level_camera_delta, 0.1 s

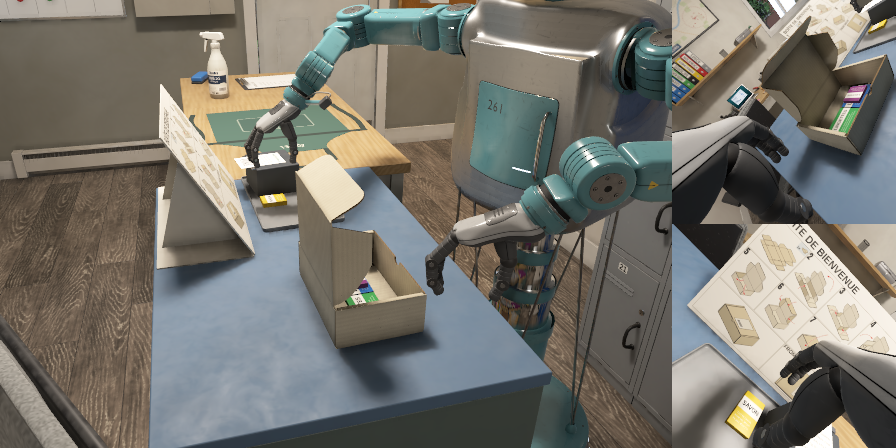R -144 466 1258, 0 100 0, -95 0 -30, 70, tips 15 4 125, 21 89 125, 4 89 125. L 178 428 659, -13 99 2, 98 14 -13, 61, tips 15 -9 124, 21 -85 125, 4 -85 125. Base. Camera 1430, 0 45 89, 100 0 0

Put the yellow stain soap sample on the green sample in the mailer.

R498519499500500500497t500502500i500498500m500499500 L500500500500500500501t500500500i500500500m500500500 B500500500
